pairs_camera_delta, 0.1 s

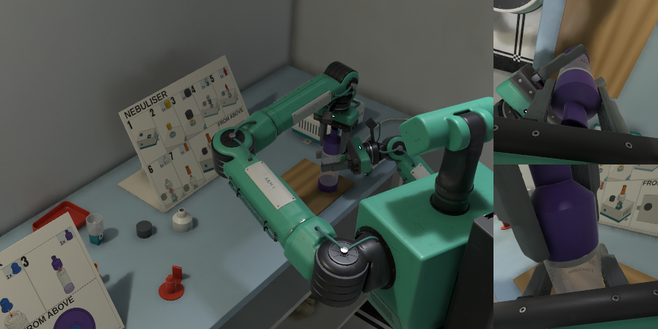R 212 -9 1989, -98 17 -7, -16 -61 78, 51. L 235 -54 1958, -3 80 61, -83 -36 43, 51. Camera 2139, 2 -80 -60

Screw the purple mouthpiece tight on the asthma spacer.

R: position x=-1 y=+1 z=+0 rotation rx=-0.1 ry=-1.1 rz=-1.1 grip=+40 | L: position x=+0 y=+1 z=+1 rotation rx=-0.1 ry=+0.8 rz=+0.6 grip=+25
